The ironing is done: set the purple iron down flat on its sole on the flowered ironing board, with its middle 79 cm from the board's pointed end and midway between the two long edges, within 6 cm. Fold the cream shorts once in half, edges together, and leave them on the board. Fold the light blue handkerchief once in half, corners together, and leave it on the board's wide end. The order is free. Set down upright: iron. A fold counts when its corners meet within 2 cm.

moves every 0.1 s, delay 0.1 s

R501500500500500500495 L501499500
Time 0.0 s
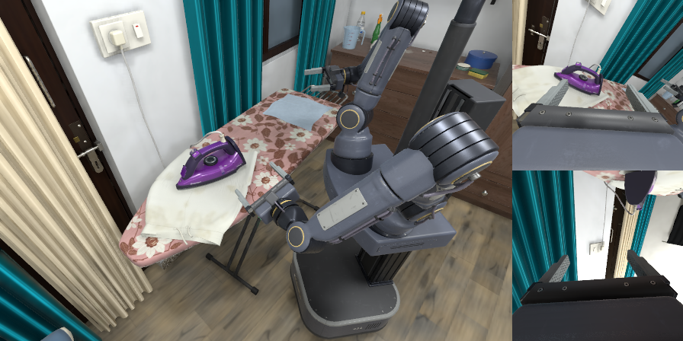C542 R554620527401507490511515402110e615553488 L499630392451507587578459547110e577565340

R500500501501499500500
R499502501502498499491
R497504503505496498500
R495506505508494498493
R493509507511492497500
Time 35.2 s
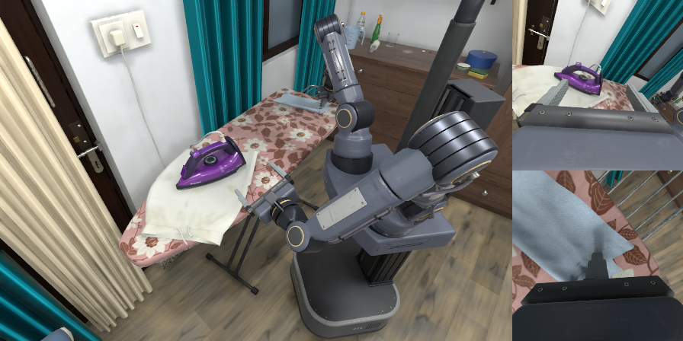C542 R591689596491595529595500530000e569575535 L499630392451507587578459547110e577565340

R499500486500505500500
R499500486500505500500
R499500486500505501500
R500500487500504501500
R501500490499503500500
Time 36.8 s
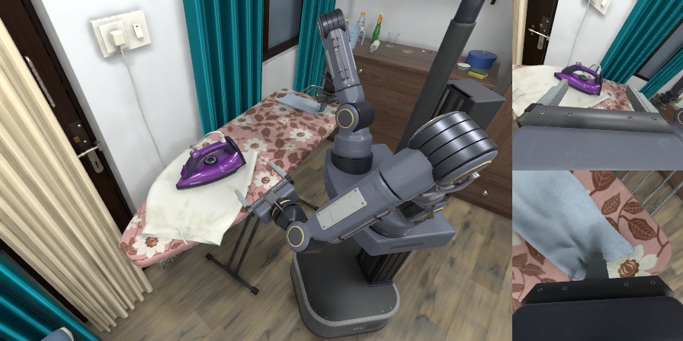C542 R589689586493595530598500522000e570569529 L499630392451507587578459547110e577565340

R498500495
hold
R500500499500499501500
hold
hold
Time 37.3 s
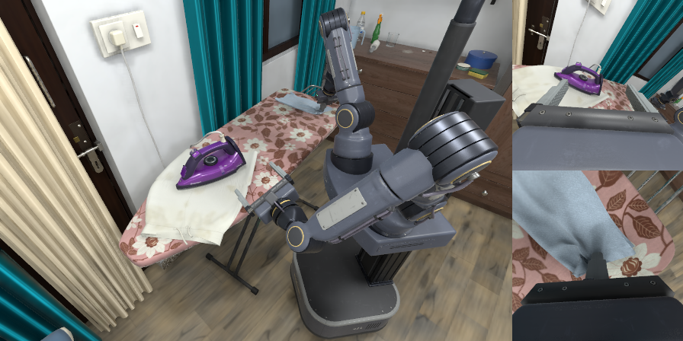C542 R588689584492595530597500525000e571568528 L499630392451507587578459547110e577565340

R500498500
R500494500
R500488501
R499482503
R495478509500499500500
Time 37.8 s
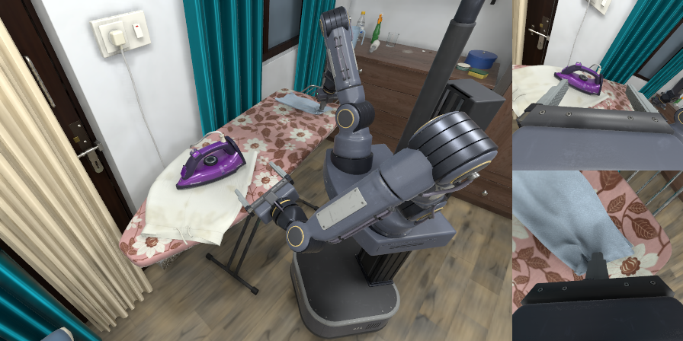C542 R588685585492595530597500525000e571567526 L499630392451507587578459547110e577565340

R490478515500497500500
R481483522500494500500
R472489529500491500500
R466494534500488500500
R463496536500487500500e479520515
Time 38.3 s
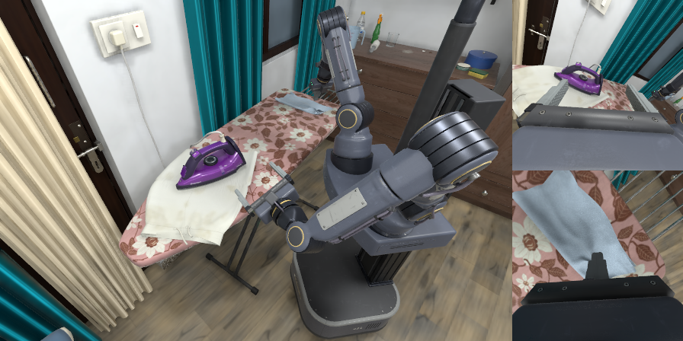C542 R580677594490595529594500533000e568566524 L499630392451507587578459547110e577565340

R463496536500486500500e480522516
R462495536500486500500
R464496536501486501500
R466496534501487501500
R475497525501491501500
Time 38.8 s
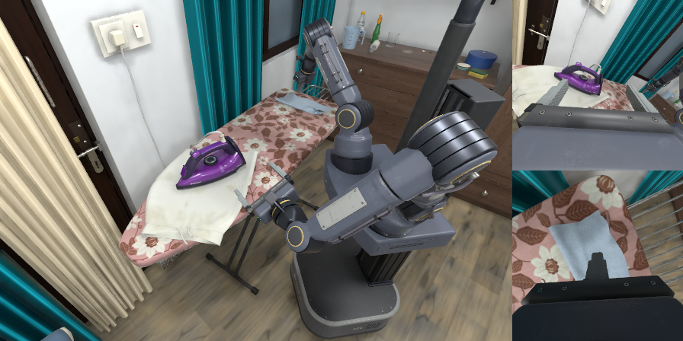C542 R558675615482595525582500558000e559578533 L499630392451507587578459547110e577565340

R483497516500494501500
R492497508
R498498502501499500500
hold
hold
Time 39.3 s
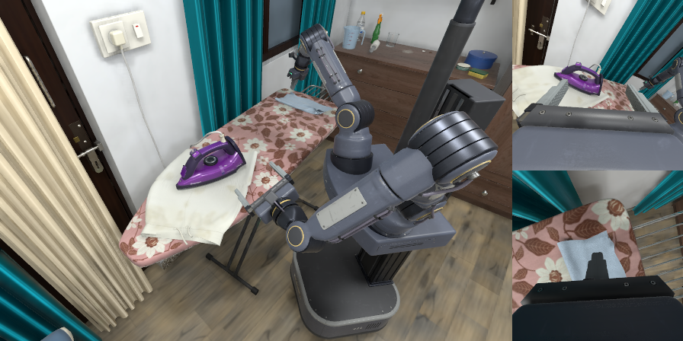C542 R551674621480595523577500564000e557584537 L499630392451507587578459547110e577565340

R501501502500497500500
R500503504500493500500
R500507506500487500500
R499509508500483501500
R499510509500481501500
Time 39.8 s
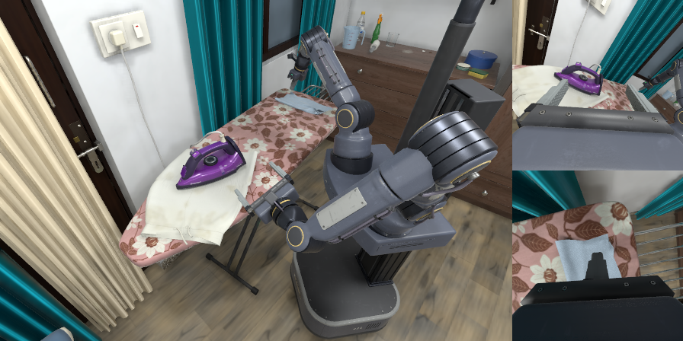C542 R551676623478595522570500572000e558586540 L499630392451507587578459547110e577565340

R499511509500481500500
R499511508500483500500
R499512506500487500500
R501513505501493500500
R502514503
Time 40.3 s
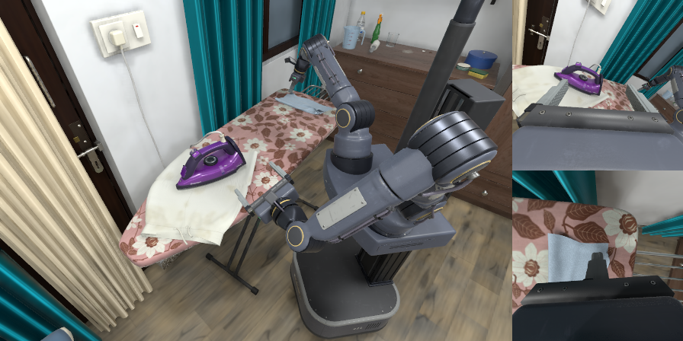C542 R550683628473595513544500590000e562596548 L499630392451507587578459547110e577565340

R502512501
R501509500500500501500
R501505500
R502502501500500500514
R503500503
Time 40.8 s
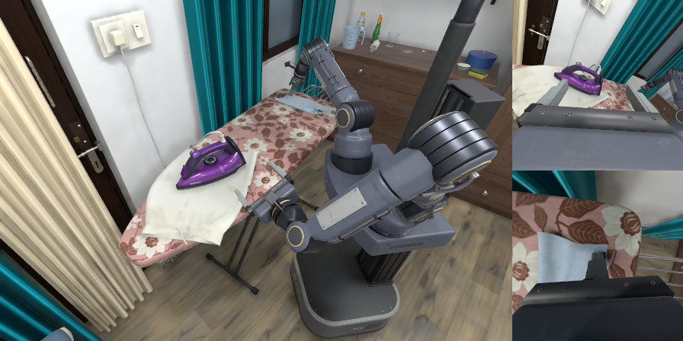C542 R550689629472595513542500591000e563600550 L499630392451507587578459547110e577565340

R504500505500500500526
R505500506
R505500506500500500522
R504500506
R504500505500500500512
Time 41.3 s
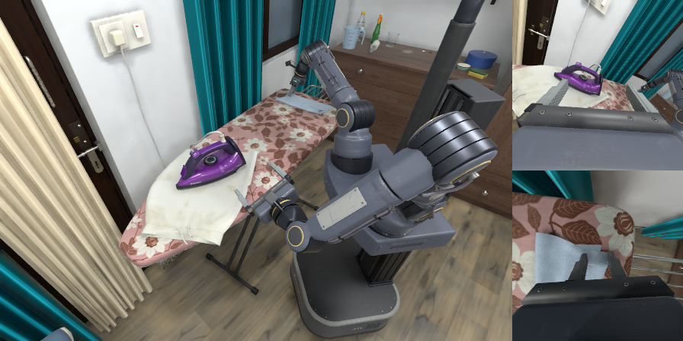C542 R552689632472595513542500591038e564602552 L499630392451507587578459547110e577565340

R504500505
R504500505500500500511
R505500506
R504500505500500500509
R503500505
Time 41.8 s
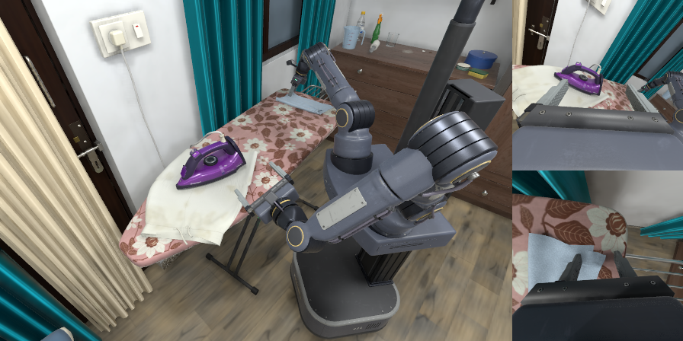C542 R553689635472595513542500591068e566606554 L499630392451507587578459547110e577565340

R503500504
R503500503501500500500
hold
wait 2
R499500499
R497500497
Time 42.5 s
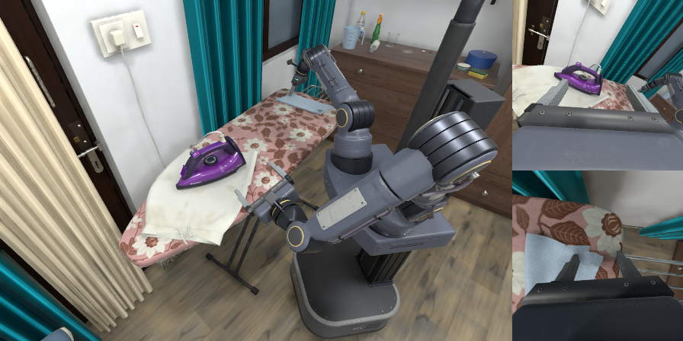C542 R554689637472595512542501591070e567608555 L499630392451507587578459547110e577565340

R494500495e491498496
R491500494
R490500493
R491500493
R493500494
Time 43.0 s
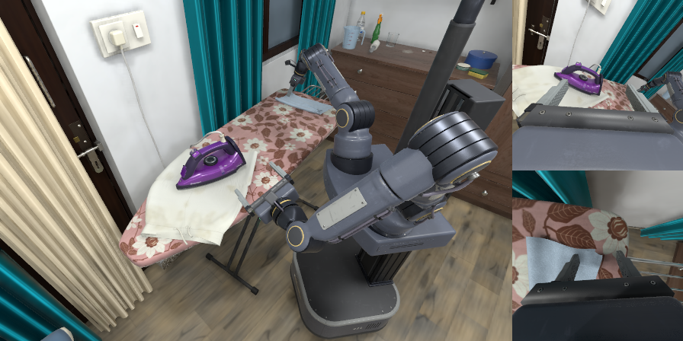C542 R551689635472595513542500591070e564607554 L499630392451507587578459547110e577565340

R494500496
hold
hold
hold
R501500498500501500500
R501500498500503500500
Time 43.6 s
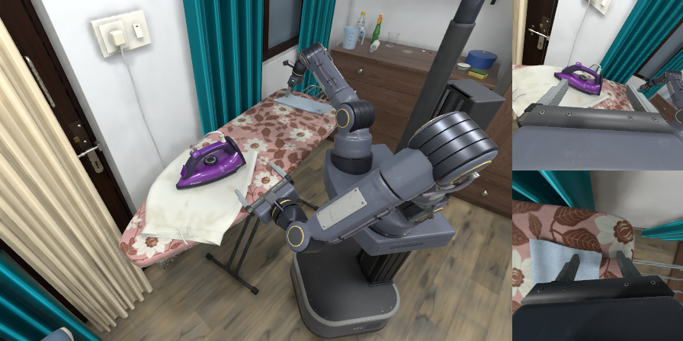C542 R548689633472595513542500591070e563606553 L499630392451507587578459547110e577565340

R502500497500505500500
R503500496501506500500
R502500496501505500500
R502500497500503500500
hold
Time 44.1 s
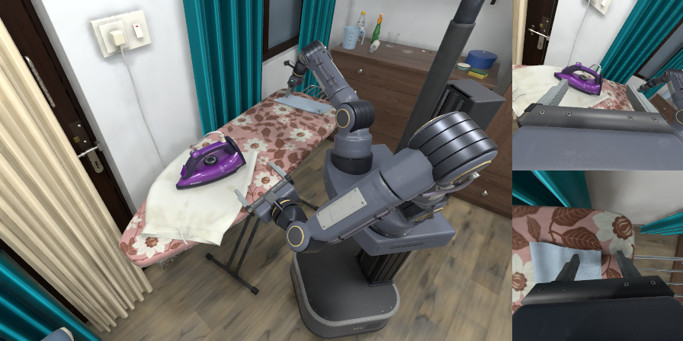C542 R549689632473595515549500587070e562603551 L499630392451507587578459547110e577565340

hold
R501497498
R502494498
R504486497
R507479494500501500486
R514475489500503500500
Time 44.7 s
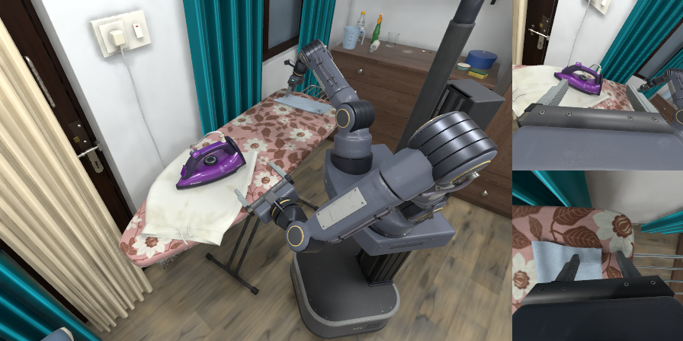C542 R550687632473595515550500587070e562601550 L499630392451507587578459547110e577565340

R521477483500506500471
R529484477500510500500
R534492471500515500466
R536496468500517500500
R538497468500518500480
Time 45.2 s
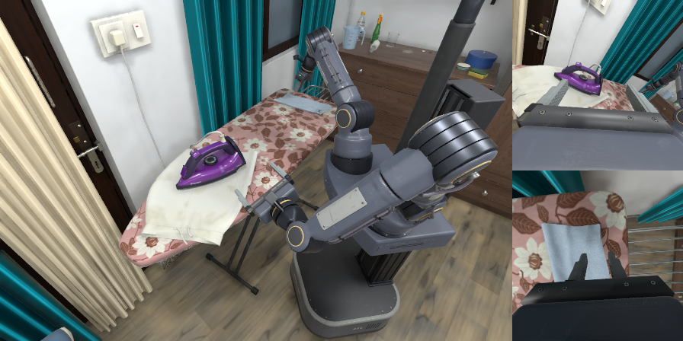C542 R561678622476595519562500578031e564586542 L499630392451507587578459547110e577565340

R537498468500518500500e505476482
R538498467500519500488
R537498467500518500500
R537501468499517500500
R534509471499514500500
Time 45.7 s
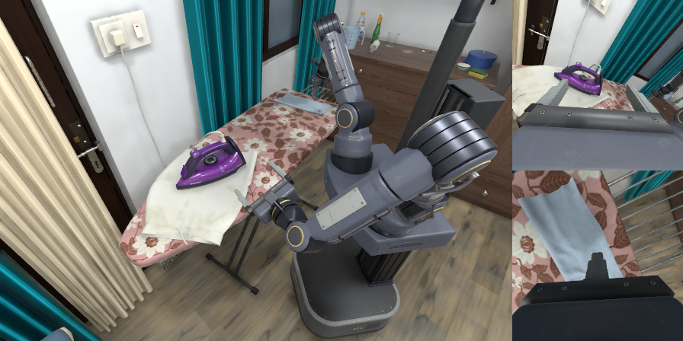C542 R579677607482595526583500556000e569572532 L499630392451507587578459547110e577565340

R530517474499510500500
R520521481500505500500
R512522489
R506518495
R503512498
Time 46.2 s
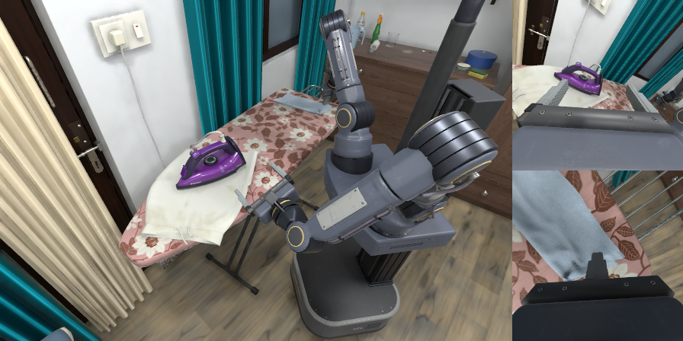C542 R593684594487595529592500540000e573571533 L499630392451507587578459547110e577565340

R500506498
R498502497
R497500494
R496500492
R496499493
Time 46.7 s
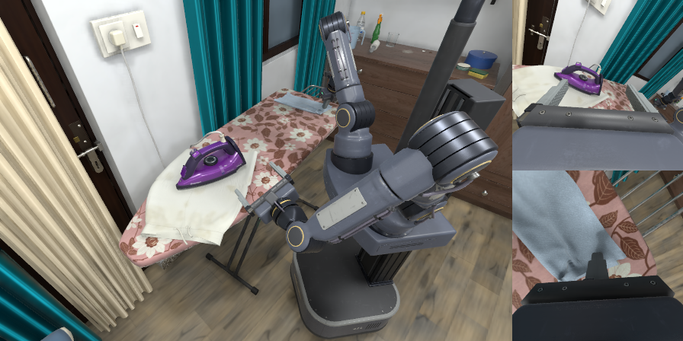C542 R594689593487595529592500540000e573573534 L499630392451507587578459547110e577565340

R498498495
R500494498
R500488500500500500510
R498479501500500500507
R496472501500500500521
